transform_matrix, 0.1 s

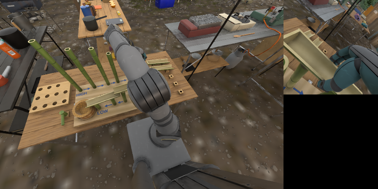R 471 19 263, 15 -1 -99, -1 -100 1, 40, tips 12 12 104, 18 65 106, 3 66 105. Base. Head -17 59. Camera 5 139 653, 50 -15 -85, -29 -96 0
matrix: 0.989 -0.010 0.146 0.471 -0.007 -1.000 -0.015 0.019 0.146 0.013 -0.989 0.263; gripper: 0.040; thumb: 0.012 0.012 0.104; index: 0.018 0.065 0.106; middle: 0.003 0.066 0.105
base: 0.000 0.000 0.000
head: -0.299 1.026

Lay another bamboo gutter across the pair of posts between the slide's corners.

matrix: 0.989 -0.009 0.146 0.471 -0.007 -1.000 -0.013 0.018 0.146 0.012 -0.989 0.258; gripper: 0.025; thumb: 0.014 0.029 0.101; index: 0.017 0.054 0.103; middle: 0.003 0.059 0.103
head: -0.296 1.027
